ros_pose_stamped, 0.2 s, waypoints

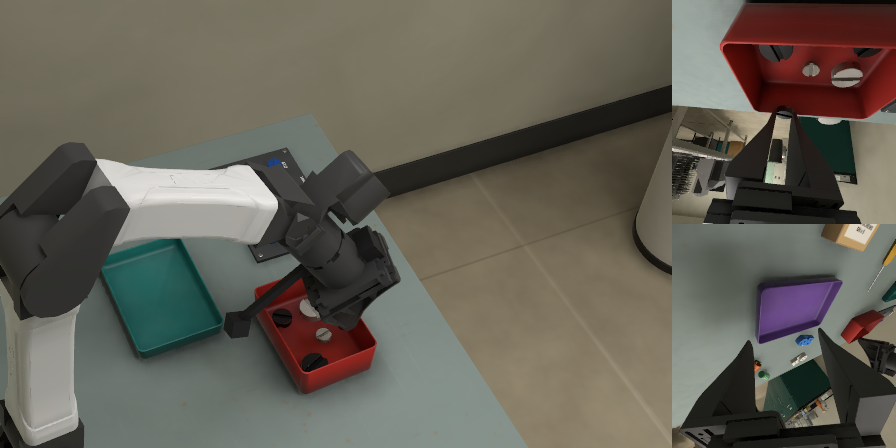R 231 -64 91, 26 53 -81, -35 83 44, 75. L 446 342 69, 53 -7 -85, 16 99 2, 18. Camera 38 -350 1120, 33 59 -74, 90 -42 6
right_pose: {position: {x: 0.2310, y: -0.0638, z: 0.0907}, orientation: {x: -0.140, y: 0.940, z: 0.258, w: 0.176}}
right_gripper: {position: 0.0750}
left_pose: {position: {x: 0.4455, y: 0.3423, z: 0.0694}, orientation: {x: 0.080, y: 0.958, z: -0.014, w: 0.277}}
left_gripper: {position: 0.0180}

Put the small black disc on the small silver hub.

right_pose: {position: {x: 0.2309, y: -0.0638, z: 0.0907}, orientation: {x: -0.140, y: 0.940, z: 0.258, w: 0.176}}
left_pose: {position: {x: 0.4468, y: 0.3796, z: 0.0926}, orientation: {x: 0.034, y: 0.949, z: 0.002, w: 0.313}}
left_gripper: {position: 0.0142}
